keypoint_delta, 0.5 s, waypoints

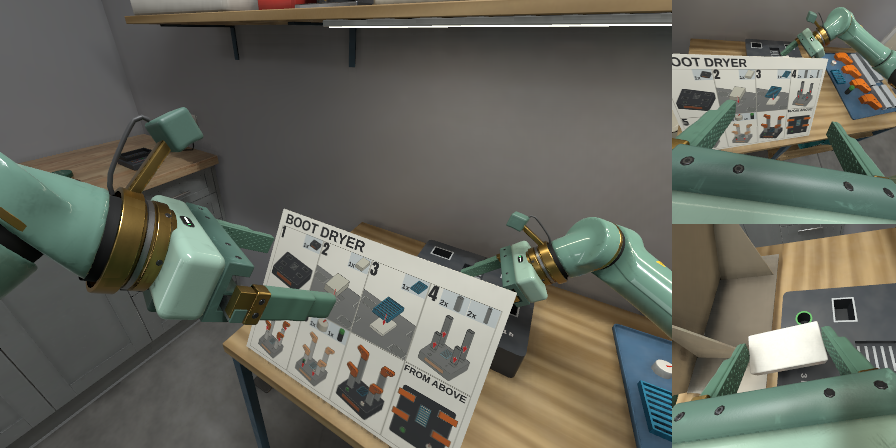R 249 411 429, -69 67 27, 37 1 93, 87. L -49 200 236, 67 57 47, 59 -3 -81, 110. Base. Head -2 32. Camera 565, 0 53 85, 100 0 0

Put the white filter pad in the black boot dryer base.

R500501500504498509497499491 L500500500 B540517530
